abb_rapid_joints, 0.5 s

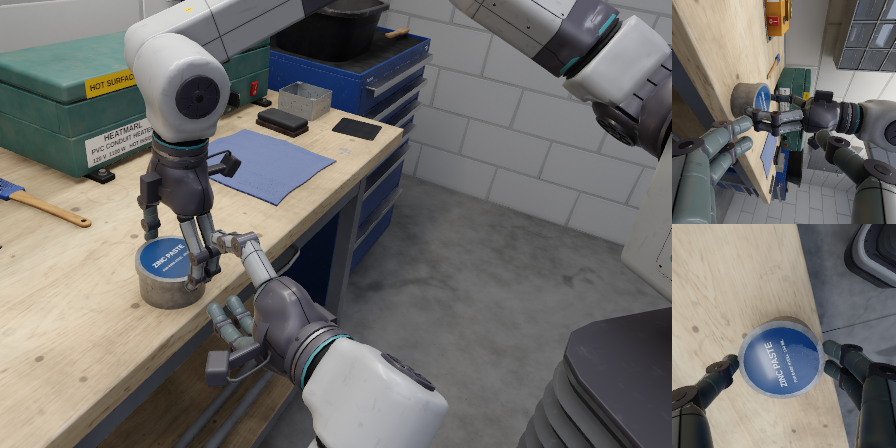R joints -49 141 31 77 -61 64 79, 631 -355 956, 6 -10 -99, -50 86 -11, 85, tips 0 -55 145, 12 47 147, -12 48 146. L joints 59 15 -67 81 -81 18 -48, 590 -222 1020, 34 -93 -15, 6 -14 99, 65, tips 0 42 145, 12 -40 147, -12 -40 147. Torso joints 247. Camera 663 201 1366, -35 -77 -53, -94 33 13
T_ROB_R: MoveAbsJ [-49.1,140.5,31.3,76.9,-60.9,63.7,78.6], vmax, fine, tool0;
T_ROB_R: g_MoveTo 85.0;
T_ROB_R: Set_thumb [0.0,-54.6,145.4];
T_ROB_R: Set_index [11.5,46.8,146.5];
T_ROB_R: Set_middle [-11.5,48.1,146.5];
T_ROB_L: MoveAbsJ [58.6,15.1,-67.1,80.9,-81.2,17.7,-47.7], vmax, fine, tool0;
T_ROB_L: g_MoveTo 65.3;
T_ROB_L: Set_thumb [0.0,41.9,145.5];
T_ROB_L: Set_index [11.5,-40.5,146.7];
T_ROB_L: Set_middle [-11.5,-40.5,146.7];
Set_torso [246.6];

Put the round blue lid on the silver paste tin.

T_ROB_R: MoveAbsJ [-51.9,139.1,33.0,73.2,-56.2,66.0,73.2], vmax, fine, tool0;
T_ROB_R: g_MoveTo 70.3;
T_ROB_R: Set_thumb [0.0,-44.1,145.8];
T_ROB_R: Set_index [11.5,39.1,146.5];
T_ROB_R: Set_middle [-11.5,38.3,146.4];
T_ROB_L: g_MoveTo 65.6;
T_ROB_L: Set_thumb [0.0,42.0,145.4];
T_ROB_L: Set_index [11.5,-40.8,146.7];
T_ROB_L: Set_middle [-11.5,-40.8,146.7];
